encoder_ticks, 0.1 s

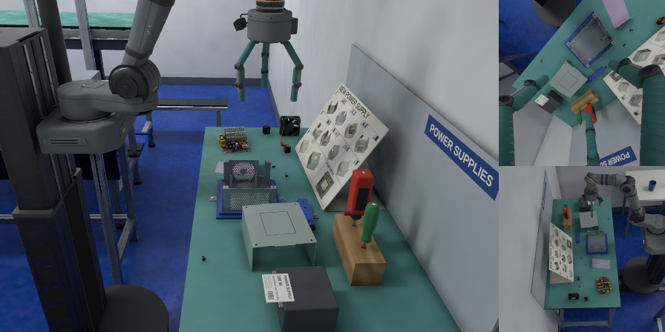R joints 16 -4 14 81 -32 102 -44, 538 -119 364, 1 0 -100, 0 100 0, 128. Torso joints 845. Base. Camera 443 -1067 688, 5 87 -48, 100 -5 3
2235,2005,2208,2969,1687,3211,1542,128,845,0,0,2048

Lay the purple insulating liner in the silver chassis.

2236,2005,2196,2980,1687,3212,1541,128,845,35,0,2047
